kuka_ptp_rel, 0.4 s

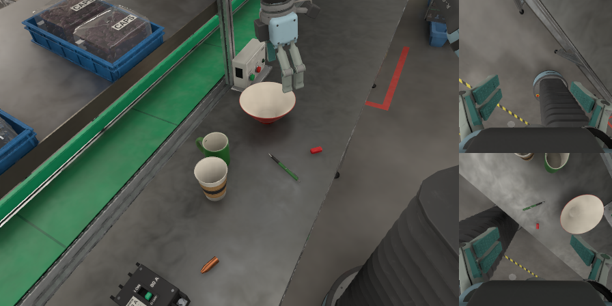R joints -13 126 89 129 -83 -1, 322 -463 328, -9 5 -99, -1 -100 -5, 120. L joints 67 0 46 0 -113 0, 552 212 179, 0 0 -100, 0 -100 0, 120. Torso joints 420. Camera 561 79 746, -11 -64 -76, -96 26 -8

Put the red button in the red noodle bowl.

R: PTP_REL {A1 -0.52, A2 -23.77, A3 2.67, A4 -19.89, A5 -6.57, A6 1.38}
R: GRIP(120.0)
L: PTP_REL {A1 0.06, A2 0.12, A3 -0.22, A4 0.10, A5 0.14, A6 -0.06}
